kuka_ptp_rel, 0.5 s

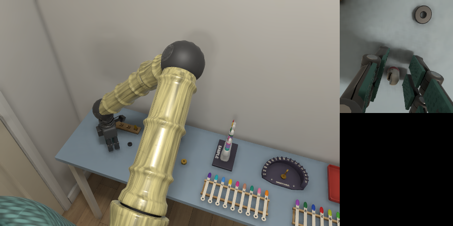R joints 118 14 38 109 -70 -42 134, 668 -22 814, 0 0 -100, -88 -47 0, 32. Torso joints 631. Base. Camera -42 -338 1824, 67 5 -74, 8 -100 0

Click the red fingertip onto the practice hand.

PTP_REL {A1 -0.01, A2 0.04, A3 -0.10, A4 -0.07, A5 0.07, A6 0.01, A7 -0.38}
GRIP(9.1)
